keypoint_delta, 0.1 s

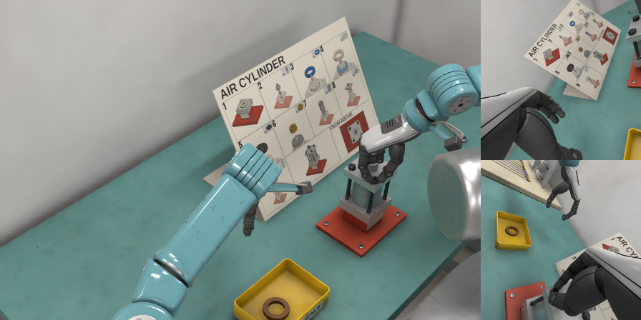R 259 836 910, 1 100 0, -100 1 10, 0, tips 16 36 123, 16 59 125, 7 45 63. L 5 832 806, 0 100 0, 26 0 -97, 57, tips 15 -10 124, 21 -83 126, 4 -83 125. Base. Camera 1005, 0 66 75, 100 0 0

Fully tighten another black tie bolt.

R501500501490500494504500506t501511497i502487496m500500500 L500500500501501496499501505t500500500i500500500m500500500 B500500500
